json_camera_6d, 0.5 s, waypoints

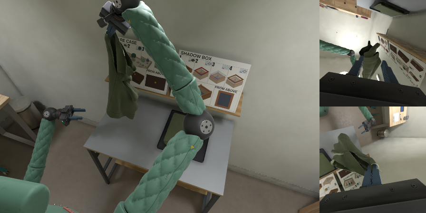R -203 -300 821, -46 23 86, -78 -57 -27, 2. L -486 47 1259, 99 -1 -12, 7 -77 64, 50. Base. Camera 2101, 1 -64 -77
{"right": {"position": [-0.203, -0.300, 0.821], "rotation": [-0.428, 0.789, -0.441, -0.777, -0.570, -0.266], "gripper": 0.002}, "left": {"position": [-0.486, 0.047, 1.259], "rotation": [0.097, 0.643, 0.760, 0.070, -0.766, 0.639], "gripper": 0.050}, "base": [0.000, 0.000, 0.000]}

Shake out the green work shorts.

{"right": {"position": [-0.202, -0.300, 0.821], "rotation": [-0.428, 0.790, -0.438, -0.777, -0.570, -0.268], "gripper": 0.000}, "left": {"position": [-0.486, 0.047, 1.259], "rotation": [0.094, 0.644, 0.760, 0.070, -0.765, 0.640], "gripper": 0.050}, "base": [0.000, 0.000, 0.001]}
